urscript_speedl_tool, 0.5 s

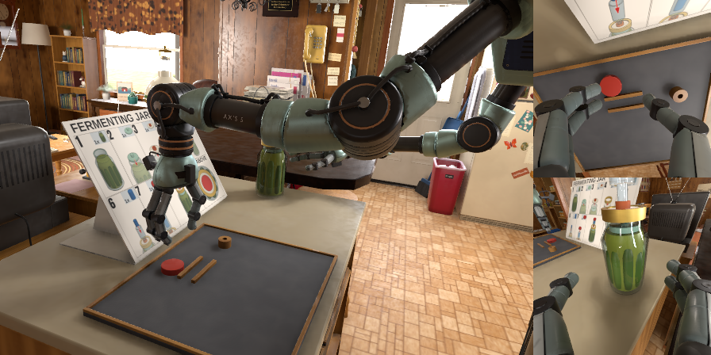R 128 293 1094, -93 23 -29, -30 0 95, 115, tips 0 -67 145, 12 65 147, -12 65 147. L -148 314 629, 1 100 0, 58 -1 81, 53, tips 0 36 146, 12 -35 147, -12 -34 147. Base. Camera 399, 2 31 95, 100 -6 0

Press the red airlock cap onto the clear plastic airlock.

speedl(in_tool([0.000, 0.000, 0.000, 0.00, 0.00, 0.00]), a=5) # right
rq_move(22) # right
set_thumb([0.000, 0.000, 0.000]) # right
set_index([0.000, 0.000, 0.000]) # right
set_middle([0.000, 0.000, 0.000]) # right
speedl(in_tool([-0.013, -0.038, 0.072, 0.01, 0.01, -0.13]), a=5) # left
rq_move(147) # left
set_thumb([0.000, 0.000, 0.000]) # left
set_index([0.000, 0.000, 0.000]) # left
set_middle([0.000, 0.000, 0.000]) # left
set_base([0.000, 0.000, 0.000])
